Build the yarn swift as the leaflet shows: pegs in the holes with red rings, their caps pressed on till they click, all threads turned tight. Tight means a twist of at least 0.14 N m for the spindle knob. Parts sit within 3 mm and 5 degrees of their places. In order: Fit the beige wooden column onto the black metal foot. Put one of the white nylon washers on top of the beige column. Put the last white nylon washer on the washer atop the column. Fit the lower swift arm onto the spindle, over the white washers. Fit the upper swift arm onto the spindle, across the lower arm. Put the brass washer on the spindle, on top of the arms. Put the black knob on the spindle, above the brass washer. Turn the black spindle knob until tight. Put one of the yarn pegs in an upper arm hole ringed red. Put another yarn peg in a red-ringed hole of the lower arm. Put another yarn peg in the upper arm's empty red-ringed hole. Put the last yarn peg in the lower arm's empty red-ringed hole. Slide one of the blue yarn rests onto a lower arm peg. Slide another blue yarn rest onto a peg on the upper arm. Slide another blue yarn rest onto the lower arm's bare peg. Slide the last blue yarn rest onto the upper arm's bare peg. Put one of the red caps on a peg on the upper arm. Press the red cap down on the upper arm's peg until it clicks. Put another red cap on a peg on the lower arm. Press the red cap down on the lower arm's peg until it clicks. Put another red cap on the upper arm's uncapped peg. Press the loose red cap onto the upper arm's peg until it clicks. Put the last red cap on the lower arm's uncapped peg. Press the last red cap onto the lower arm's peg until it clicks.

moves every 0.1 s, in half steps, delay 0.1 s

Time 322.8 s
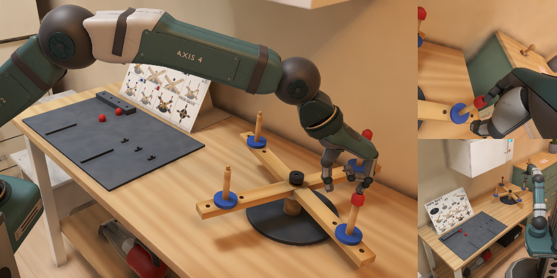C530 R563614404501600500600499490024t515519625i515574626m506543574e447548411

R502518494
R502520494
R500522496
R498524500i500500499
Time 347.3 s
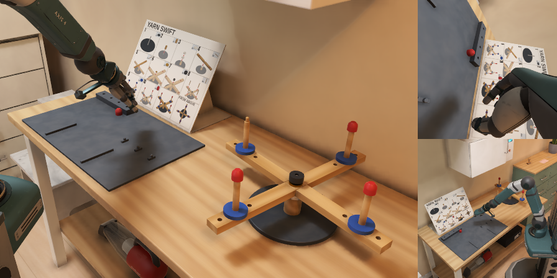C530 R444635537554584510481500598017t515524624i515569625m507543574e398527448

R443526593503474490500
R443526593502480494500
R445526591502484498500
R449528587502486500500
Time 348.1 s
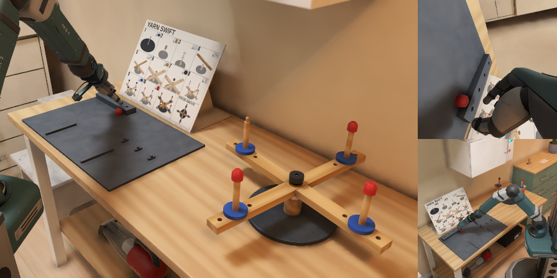C530 R425646573555579527456501590017t515524624i515569625m507543574e397541473

hold
hold
R498518500
R500536500
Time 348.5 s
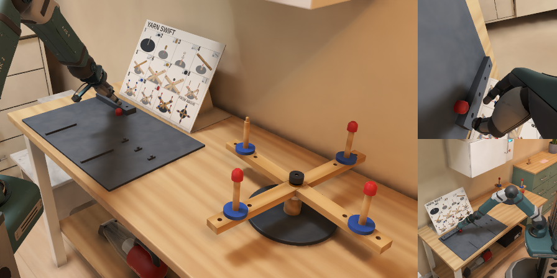C530 R423647575555579528455500590017t515524624i515569625m507543574e396542474

R500544500
R500538500
R500532498
R500524500
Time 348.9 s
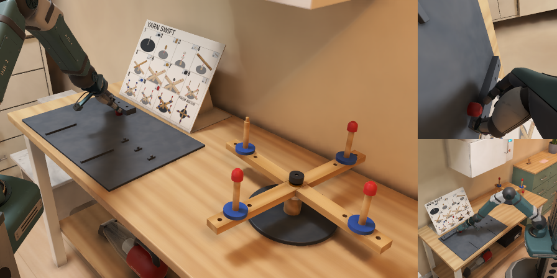C530 R423656575555579528455500590017t515524624i515569625m507543574e397546478

R500514500
hold
hold
Rt501505500i500496500
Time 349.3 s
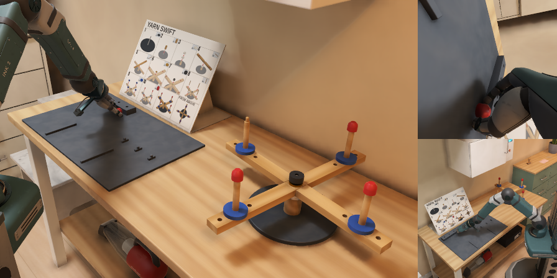C530 R423659575555579528455500590017t515524624i515569625m507543574e398548479

hold
Rt501505500i500495500
Rt500505500i500495500
Rt500505500i500495500
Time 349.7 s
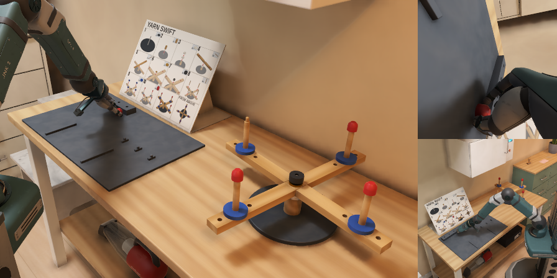C530 R424659574555579528455500590012t515527625i515565625m507543574e398548479

Rt501501500i500499500
Rt501504499i501496499m500500499
Rt501505498m500500497
R498500500t501506499i501495499
R496500496500498500500m500500497
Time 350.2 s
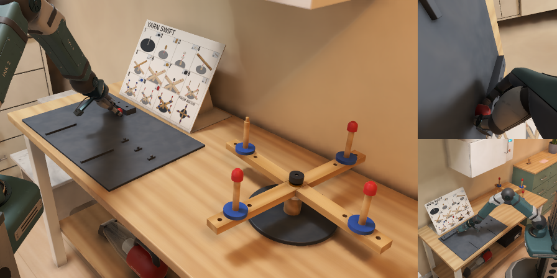C530 R424659574555579528455500590009t515529625i515564626m507543573e398548479

R492500492m500500497
R489498489
R485498487500498500500
R485500487
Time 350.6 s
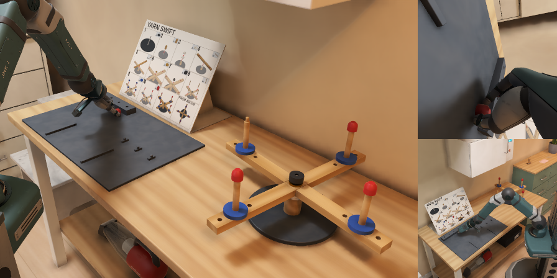C530 R422659573555579528455500589008t515530625i516563626m507544570e397547479

R487500489500498500500
R492502492
R496500496
R498500498
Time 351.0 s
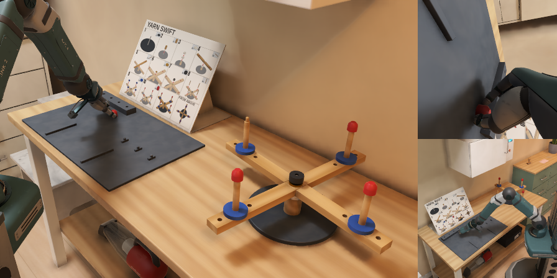C530 R419659571555579529453500589008t515530625i516563626m507544569e396546478

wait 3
Rt500502499i500497499
Rt500499500i500499500
Rt500498500i500502500
Rt500496500i500505500
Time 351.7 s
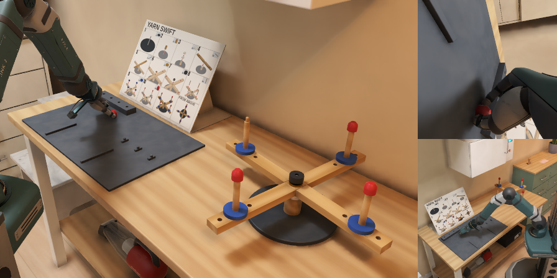C530 R419659570554579529453500589010t515529625i516563626m507544569e396546477

Rt500493500i500509500m500500501
Ri500509500m500500502
Rt500497500i499507500m500499503
Ri499503500m499500504
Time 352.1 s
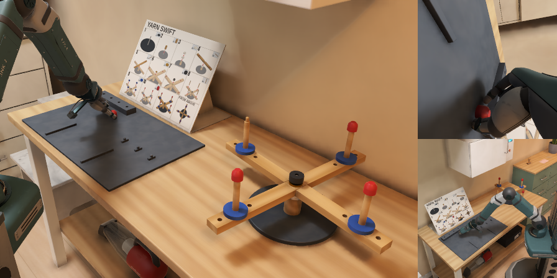C530 R419659570554579529453500589019t515523625i516570626m507543570e396546477

R500500500498502504500i500499500
R502498502495508510500
R504496504493514516500t501501500i500497500
R504494504491518520500
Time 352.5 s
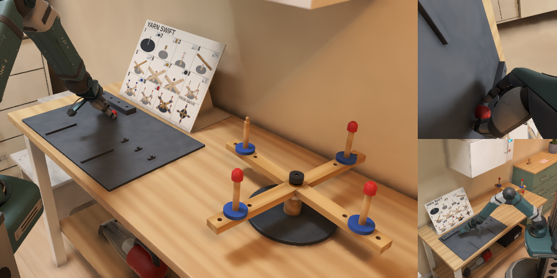C530 R419659570552581526456500590021t514522625i515573626m506543574e396546477

R504494502491518519500
R502496502495514514500
R502498502497510510500
R502500502496508508500
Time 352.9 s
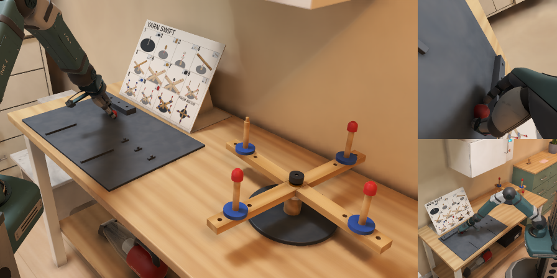C530 R420658571543589515468500595019t515523625i515571626m506543574e397546477

R502500502497510510500
R502500502497510510500
R502500502499510510500
R502500500499510510500
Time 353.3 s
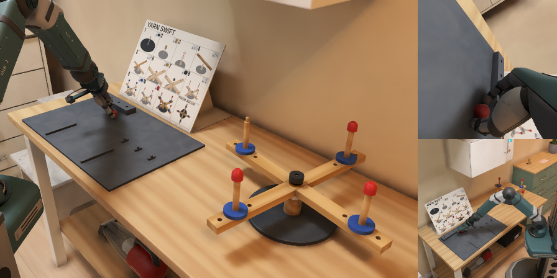C530 R420658571537592510475500597019t515523625i515571626m506543574e397546477

R502498500499510510500
R502498502499512510500
R502498502499512510500
R502500500499512510500
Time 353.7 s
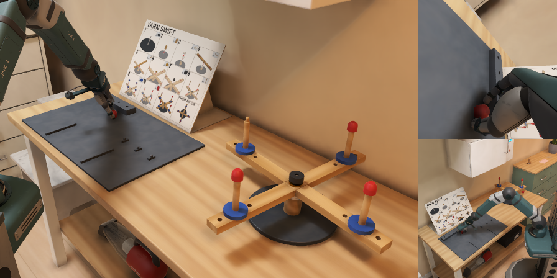C530 R420658571531595506484500599019t515523625i515571626m506543574e397546478

R502500500499512510500
R502500502499512510500
R502500502499512510500
R502500500499512510500
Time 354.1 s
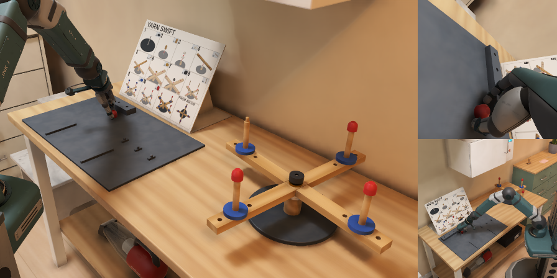C530 R420658571525597502491500600019t515523625i515571626m506543574e398547478

R502498500501512510500
R502498500501512510500
R502500500500512508500
R502500500500512508500
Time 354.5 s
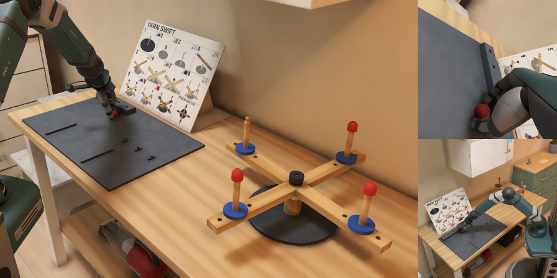C530 R420658571517599500502500600019t515523625i515571626m506543574e398547478

R502500502500512508500
R502500502500512508500
R502500500500512508500
R502500500500512508500
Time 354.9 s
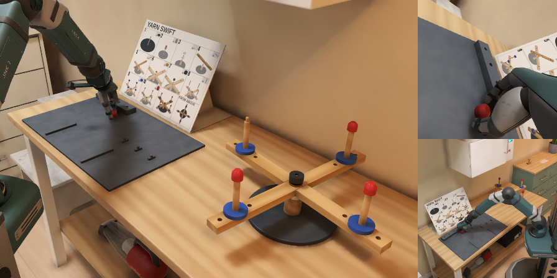C530 R420658571510599499511500599019t515523625i515571626m506543574e399547478

R502500500503514510500
R502502500503520514500
R502502498503518512500
R502500500502510506500
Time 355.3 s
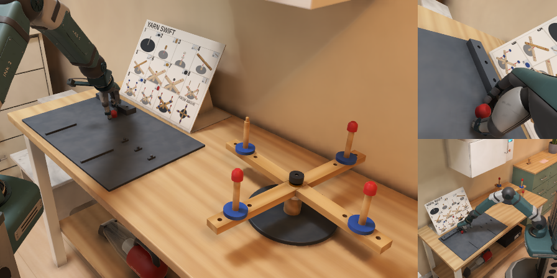C530 R420658571502600500523500597019t515523625i515571626m506543574e399547478

R502500500
hold
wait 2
R502500498
Rt500499500
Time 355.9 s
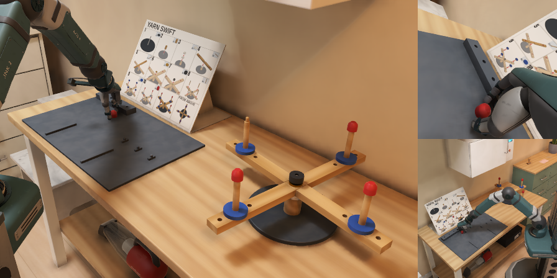C530 R420658571500600500526500597019t515523625i515571626m506543574e400547478

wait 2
Rt500506500i500494500
hold
Ri500494500
Rt500505500i500493500
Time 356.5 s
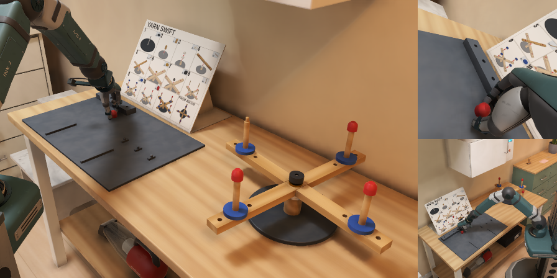C530 R421658571500600500526499597014t515526625i515568626m506543574e400547478

Rt500505500i501493500
Rt500501499i500496499
Rt500505498i501493497m500500499
Rt500507498i501492497m500500497
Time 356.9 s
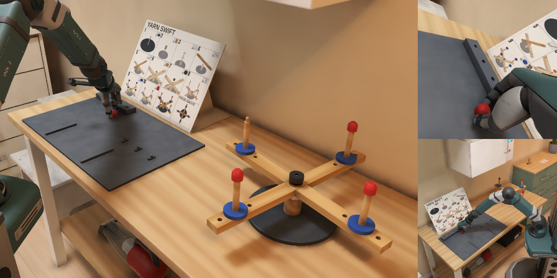C530 R421658571500600501526499597010t515529625i515564627m506543574e400547478

R502490498t500507498i500494498
R506470496t500505499i500497499m500500497
R519456485500504500500m500500497
R538450468498510500500
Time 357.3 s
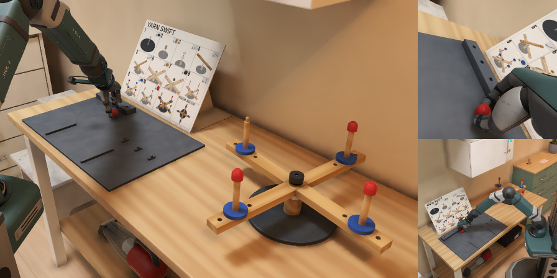C530 R421656570500600500526499597010t515529624i515563625m506544571e400546476

R555452451498514500500i501496499m500500498
R569456442500516500500
R577462436500518500500
R581466434498518500500
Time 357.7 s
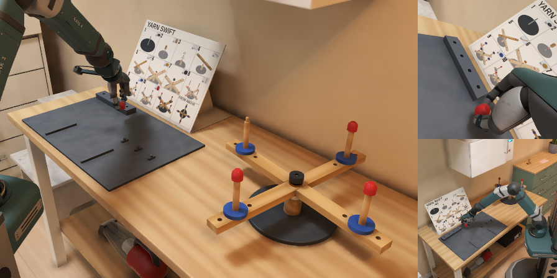C530 R432645561500600501535500594010t515529624i516564625m506544568e402538467

R583468432498518500500t501506499i500495499
R583468432498520500500i500494499m500500499
R583466434500520500500t501507499m500500498
R583466434500520500500i501492498
